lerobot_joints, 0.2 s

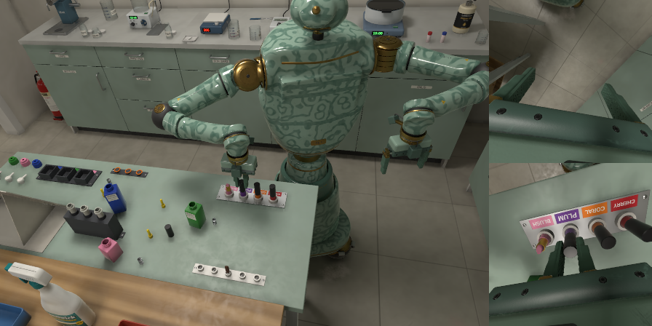R joints 32 75 -36 140 112 -115 116, 311 -315 75, 0 -1 -100, 35 94 -1, 20. L joints 97 51 -91 124 123 -108 108, 399 198 133, 0 0 -100, 0 100 0, 110. Torso joints 321. Base. Camera 1125 -323 952, -72 2 -69, 12 99 -9
{"right_j1.pos": 32.1, "right_j2.pos": 75.2, "right_j3.pos": -35.6, "right_j4.pos": 139.8, "right_j5.pos": 111.6, "right_j6.pos": -115.3, "right_j7.pos": 115.7, "right_grip.pos": 18, "left_j1.pos": 97.0, "left_j2.pos": 50.9, "left_j3.pos": -91.2, "left_j4.pos": 124.0, "left_j5.pos": 123.2, "left_j6.pos": -107.9, "left_j7.pos": 107.6, "left_grip.pos": 100, "t1.pos": 321.4, "forward.pos": 0.0, "left.pos": 0.0, "turn_left.pos": 0.0}

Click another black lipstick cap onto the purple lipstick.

{"right_j1.pos": 31.5, "right_j2.pos": 74.9, "right_j3.pos": -35.8, "right_j4.pos": 139.4, "right_j5.pos": 110.5, "right_j6.pos": -114.8, "right_j7.pos": 115.2, "right_grip.pos": 27, "left_j1.pos": 97.0, "left_j2.pos": 50.9, "left_j3.pos": -91.2, "left_j4.pos": 124.0, "left_j5.pos": 123.2, "left_j6.pos": -107.8, "left_j7.pos": 107.6, "left_grip.pos": 100, "t1.pos": 321.4, "forward.pos": 0.0, "left.pos": 0.0, "turn_left.pos": 0.0}
